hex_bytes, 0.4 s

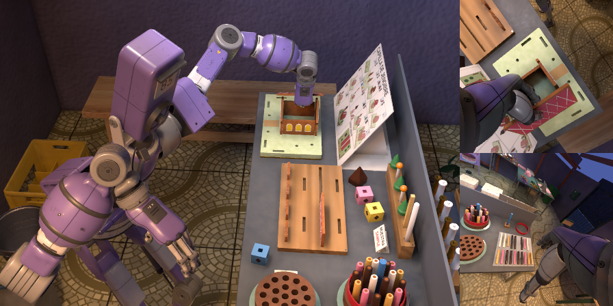R -145 887 706, 0 100 0, 83 0 -56, 96, tips 15 -12 123, 21 106 124, 4 106 125, -13 107 122. L 220 1222 1687, 8 57 82, 6 -82 57, 3, tips 15 -37 124, 24 -55 125, 6 -55 125, -10 -42 56. Base. Camera 2171, -2 66 75, 100 3 0

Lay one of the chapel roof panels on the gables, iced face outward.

8008008008008008000008008008008008008008008008008008008007FE7AB8048387ED81AFFF800800800800800800800800800800800800800800800
